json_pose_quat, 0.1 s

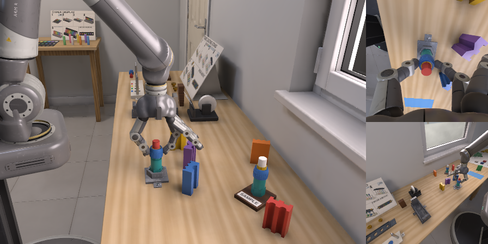R 401 -142 99, -1 0 -100, 98 -22 0, 34, tips 0 -31 175, 30 126 156, 0 27 177, -30 125 156. Base. Camera 125 -912 557, 39 82 -41, 91 -42 2
{"arm": {"position": [0.401, -0.142, 0.099], "rotation": [0.001, -0.781, -0.625, 0.003], "gripper": 0.034, "thumb": [0.000, -0.031, 0.175], "index": [0.030, 0.126, 0.156], "middle": [0.000, 0.027, 0.177], "ring": [-0.030, 0.125, 0.156]}, "base": [0.000, 0.000, 0.000]}

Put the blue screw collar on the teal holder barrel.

{"arm": {"position": [0.403, -0.142, 0.096], "rotation": [-0.001, -0.894, -0.449, -0.001], "gripper": 0.020, "thumb": [0.000, -0.012, 0.170], "middle": [0.000, -0.002, 0.167]}}
